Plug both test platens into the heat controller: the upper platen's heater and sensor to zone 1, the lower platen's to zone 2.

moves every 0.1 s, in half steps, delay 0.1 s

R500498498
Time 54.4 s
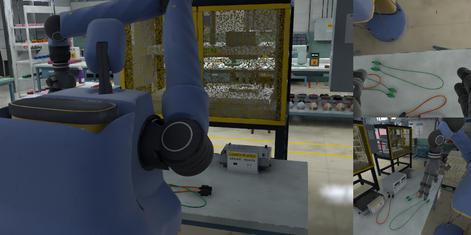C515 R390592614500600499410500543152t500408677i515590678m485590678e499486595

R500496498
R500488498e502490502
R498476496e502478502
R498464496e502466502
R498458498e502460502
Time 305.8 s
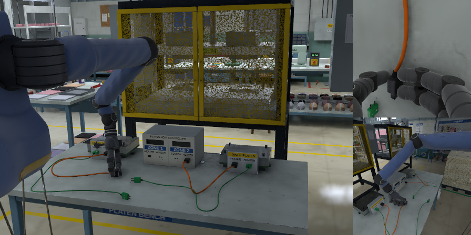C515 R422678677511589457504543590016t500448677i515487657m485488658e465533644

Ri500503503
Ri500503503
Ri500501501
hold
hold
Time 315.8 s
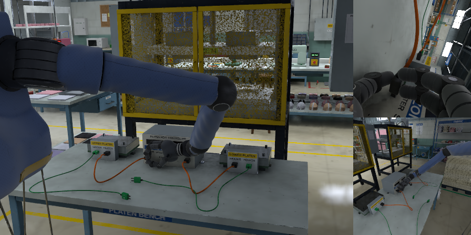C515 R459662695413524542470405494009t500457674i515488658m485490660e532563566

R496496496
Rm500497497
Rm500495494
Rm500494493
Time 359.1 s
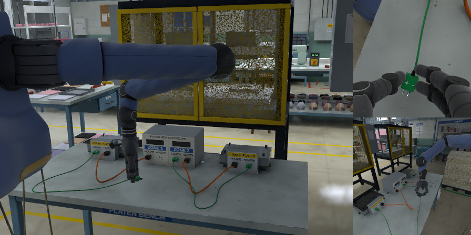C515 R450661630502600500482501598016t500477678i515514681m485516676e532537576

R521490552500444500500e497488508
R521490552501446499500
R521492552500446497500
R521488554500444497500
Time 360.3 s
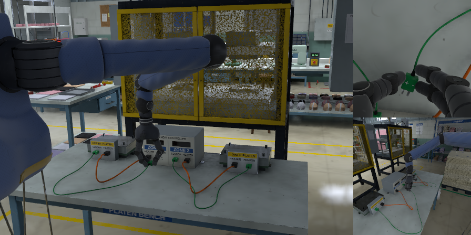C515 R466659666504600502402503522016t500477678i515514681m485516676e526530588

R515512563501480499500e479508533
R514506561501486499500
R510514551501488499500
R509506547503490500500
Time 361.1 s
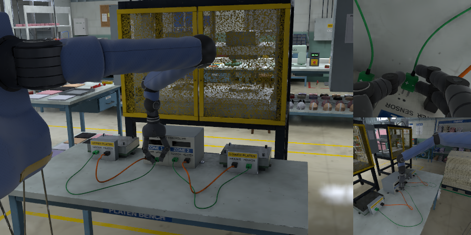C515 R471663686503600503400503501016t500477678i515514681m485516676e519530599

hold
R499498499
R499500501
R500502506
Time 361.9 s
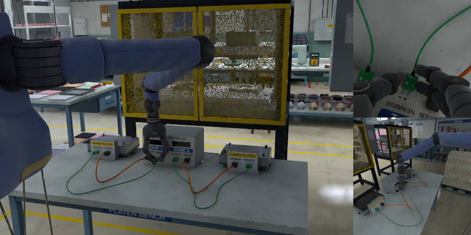C515 R472664688504600502400504501016t500477678i515514681m485516676e517531601

R501496507
R503496509
R500496508
R500496508
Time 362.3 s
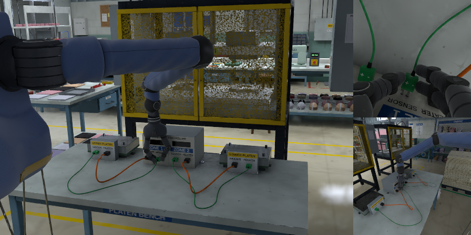C515 R473665690505600503400505502016t500477678i515514681m485516676e517531602

R500496508
R500494508
R500494508
hold
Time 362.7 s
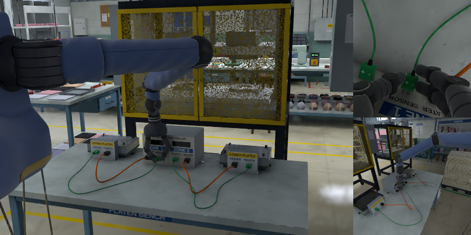C515 R473664691505600503400505501016t500477678i515514681m485516676e516531603

hold
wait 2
R498496504501500499500
R501496507
R501494510506500497500e501498501
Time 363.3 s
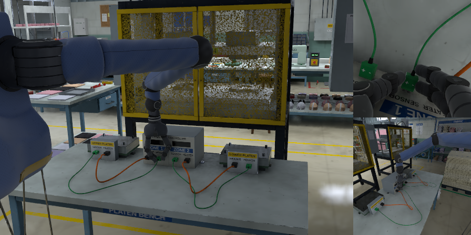C515 R473664692505600503400505502016t500477678i515514681m485516676e516531603

R500494511510500496500e504496496
R501496513511500498500
R502496514511500498500
hold
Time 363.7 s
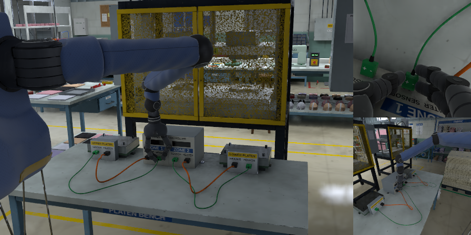C515 R474664693506600507400506502016t500477678i515514681m485516676e517531602

hold
hold
R497496503
R497498497500500500500
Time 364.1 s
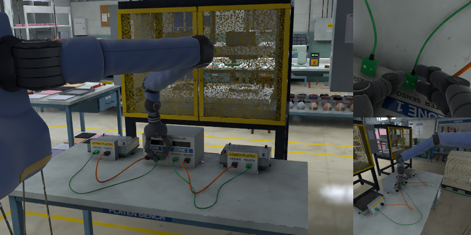C515 R474664694507599509400507502016t500477678i515514681m485516675e517531601

R496498496
hold
hold
hold
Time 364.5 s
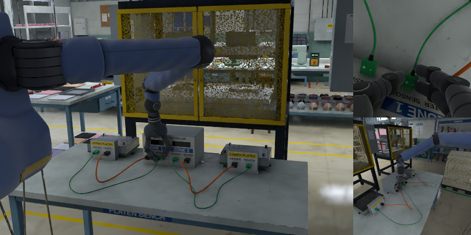C515 R474664693506599509400506502016t500476678i515514681m485515675e517531601

R496498496501498499500
hold
hold
R497498497t500502498i500507497m500506503
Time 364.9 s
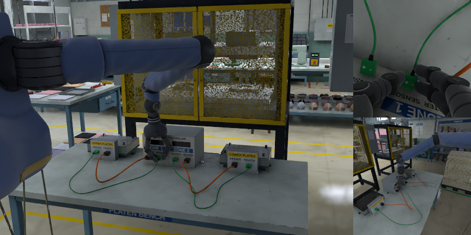C515 R474665693507599510400507502016t500476678i515514681m485515675e518531601

Rt500494498i500516497m500515504
Rt500493498i500519496m500518504
R496494498t500493498i500512499m500513501
R495476494t500497500i500503500m500506500
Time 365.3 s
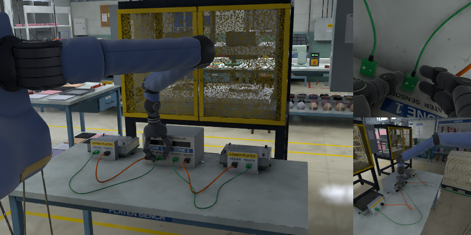C515 R474665693507599510400507502030t500472676i515525677m485525678e518531600

R491456484t500500501
R488440470t500501501i500498501m500501500
R484430457m500498500e518466472
R481426441t500501500e522458462
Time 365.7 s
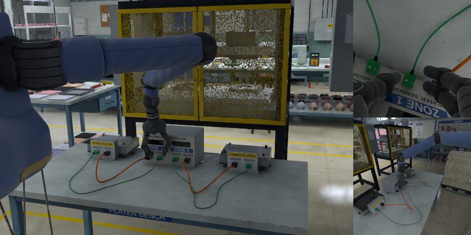C515 R472657690507599510400507502038t500470677i515529678m485531678e520527597

R476422434
R475418424
R471414423m500499500
R473416421
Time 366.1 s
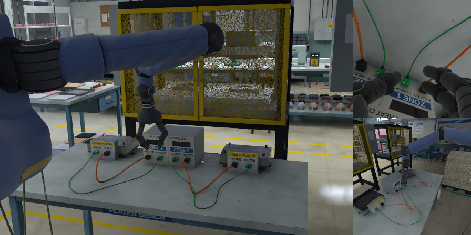C515 R468641677507599511400507502036t500470677i515528678m485529678e525518588

R474420426e518454455
R476432437e507438469
R479448451e502442476
R487470474
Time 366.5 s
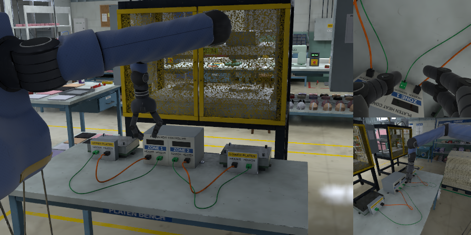C515 R464626662507599511400507502035t500470677i515528678m485528678e529508579

R493488490
hold
hold
hold
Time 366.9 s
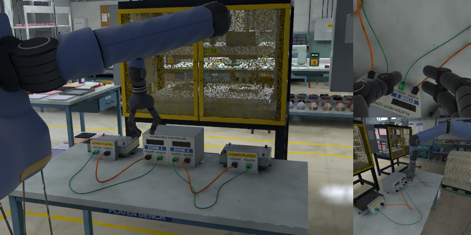C515 R462622658507599510400507502035t500470677i515528678m485528678e529504577

R497496497
R496496496
hold
hold
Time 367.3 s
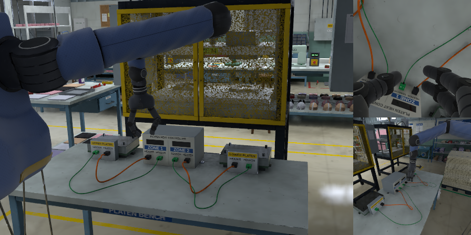C515 R462622658507599510400507502035t500470677i515528678m485528678e529504577

hold
hold
hold
hold
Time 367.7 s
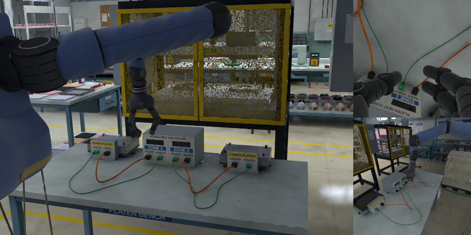C515 R462622658507599510400507502035t500470677i515528678m485528678e529504577

hold
hold
hold
hold
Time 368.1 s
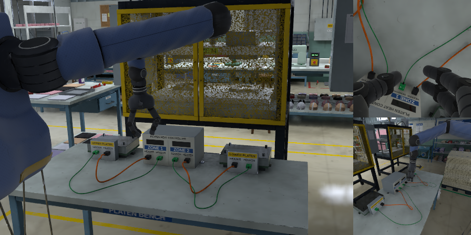C515 R462622658507599510400507502035t500470677i515528678m485528678e529504577

done
